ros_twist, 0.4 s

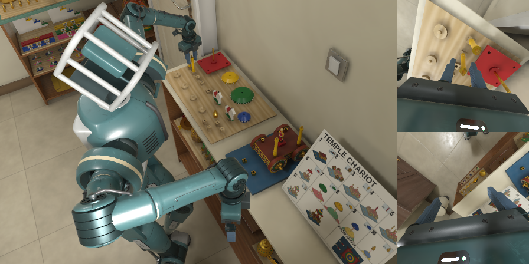R 392 -277 345, 0 0 -100, 0 100 0, 110. L 131 703 99, -1 0 -100, 67 74 0, 34. Base. Camera 432 -731 1238, -14 64 -76, 99 11 -9

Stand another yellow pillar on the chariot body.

right_twist: {linear: {x: 0.000, y: 0.000, z: 0.000}, angular: {x: 0.00, y: 0.00, z: 0.00}}
right_gripper: {position: 0.110}
left_twist: {linear: {x: 0.000, y: 0.000, z: -0.001}, angular: {x: 0.00, y: 0.00, z: 0.00}}
left_gripper: {position: 0.008}
cmd_vel: {linear: {x: 0.000, y: 0.000}, angular: {z: 0.000}}
